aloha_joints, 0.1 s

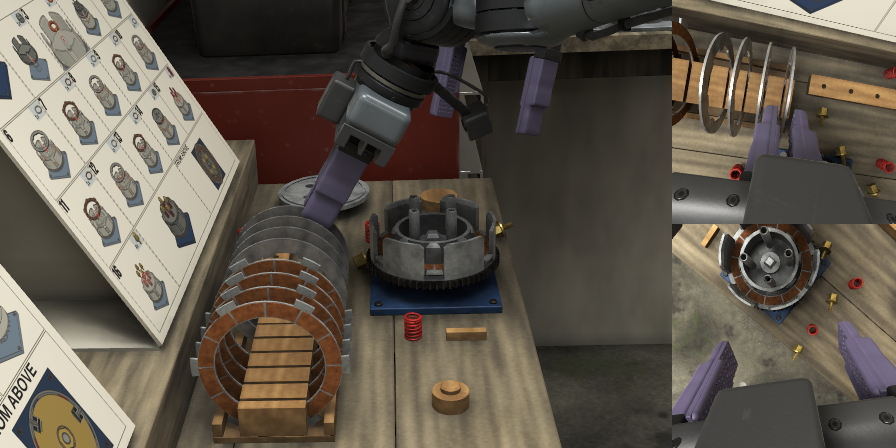R joints -13 -6 3 103 -45 -74 -10, 384 -128 152, 22 26 -94, 77 -64 0, 94. L joints 19 1 -50 65 14 -57 38, 541 8 113, 50 0 -87, 0 -100 0, 13. Torso joints 786. Base. Camera 472 873 468, 6 -92 -40, -100 -5 -5
[0.339, 0.023, -0.869, 1.138, 0.237, -0.989, 0.664, 0.14, -0.223, -0.105, 0.058, 1.803, -0.779, -1.292, -0.181, 1.00, 0.786, 0.000, 0.000, 0.000]

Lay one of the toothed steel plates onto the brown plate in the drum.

[0.346, 0.013, -0.864, 1.106, 0.230, -0.969, 0.667, 0.15, -0.223, -0.105, 0.058, 1.803, -0.779, -1.291, -0.181, 1.00, 0.786, 0.000, 0.000, 0.000]
